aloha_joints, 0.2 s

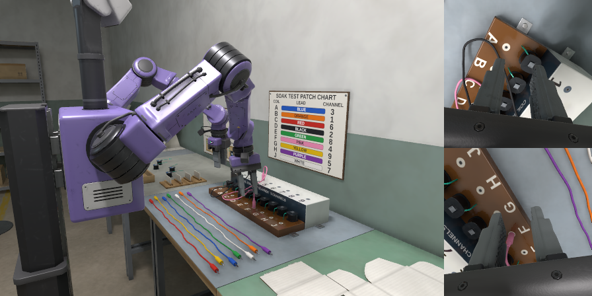R joints 131 8 43 98 -37 -66 9, 498 -60 118, 10 -9 -99, -94 31 -12, 32. L joints 140 21 20 96 -29 -61 -19, 552 250 138, 9 10 -99, 92 38 12, 32. Torso joints 713. Base. Camera -32 -890 462, 45 87 -20, 89 -46 -1
[2.443, 0.365, 0.353, 1.677, -0.504, -1.071, -0.333, 0.34, 2.284, 0.147, 0.744, 1.712, -0.641, -1.150, 0.151, 0.34, 0.713, 0.000, 0.000, 0.000]

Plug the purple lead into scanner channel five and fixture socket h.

[2.445, 0.231, 0.302, 1.752, -0.553, -1.112, -0.267, 0.34, 2.318, 0.104, 0.676, 1.745, -0.610, -1.298, 0.135, 0.34, 0.713, 0.000, 0.000, 0.000]
